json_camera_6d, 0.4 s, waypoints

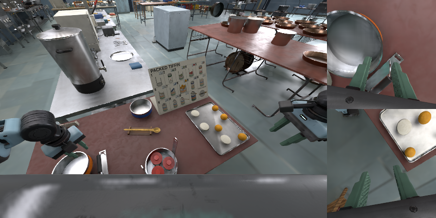R 400 91 374, 0 66 75, -4 -75 66, 42. L -367 185 480, 0 66 75, 59 -61 53, 36. Base. Head 0 49. Camera 587, 0 -66 -75
{"right": {"position": [0.400, 0.091, 0.374], "rotation": [-0.999, 0.033, -0.029, -0.044, -0.752, 0.657], "gripper": 0.042}, "left": {"position": [-0.367, 0.185, 0.480], "rotation": [-0.808, -0.446, 0.385, 0.589, -0.609, 0.531], "gripper": 0.036}, "base": [0.000, 0.000, 0.000], "head": [0.000, 0.849]}

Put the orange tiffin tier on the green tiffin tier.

{"right": {"position": [0.400, 0.091, 0.374], "rotation": [-0.999, 0.033, -0.029, -0.044, -0.752, 0.657], "gripper": 0.042}, "left": {"position": [-0.367, 0.228, 0.527], "rotation": [-0.808, -0.446, 0.386, 0.590, -0.609, 0.531], "gripper": 0.036}, "base": [0.000, 0.000, 0.000], "head": [0.000, 0.848]}
